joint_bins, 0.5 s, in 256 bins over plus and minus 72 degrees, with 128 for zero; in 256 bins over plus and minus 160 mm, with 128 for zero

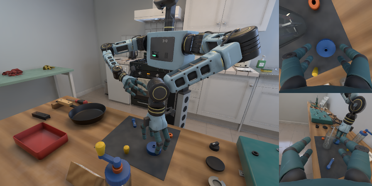R joints 78 40 -109 114 -7 12 147, 369 93 163, -3 96 -29, 96 11 27, 73, tips 19 -45 131, 19 45 131, -19 45 131, -19 -45 131. L joints 97 56 -123 94 -87 63 116, 482 311 42, 0 0 -100, 18 98 0, 69, tips 19 43 131, 19 -43 131, -19 -43 131, -19 42 131. Torso joints 769. Base. Camera 787 578 410, -60 -71 -37, -76 64 1

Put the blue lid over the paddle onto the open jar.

128 128 128 128 128 128 128 168 128 128 128 128 128 128 128 128 128 128 128 128 122 125 128 123 127 122 127 124 128 121 128 128 134 128 128 135 128 128 121 128 128 128 128 128
